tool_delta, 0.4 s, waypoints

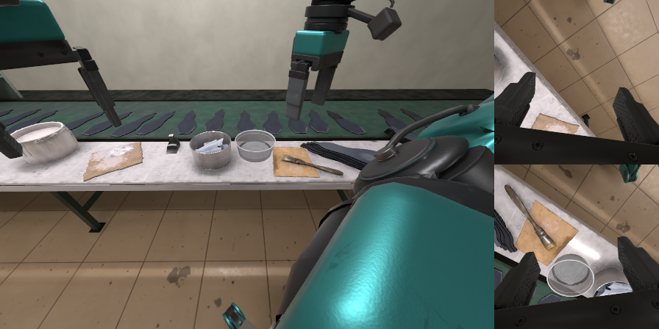R 125 135 350, 0 100 0, -70 0 -71, 94. L -236 108 200, 0 100 0, -70 0 -71, 94. Camera 386, 0 65 76, 100 0 0

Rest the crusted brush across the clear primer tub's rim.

R500500598 L500500600500500500500
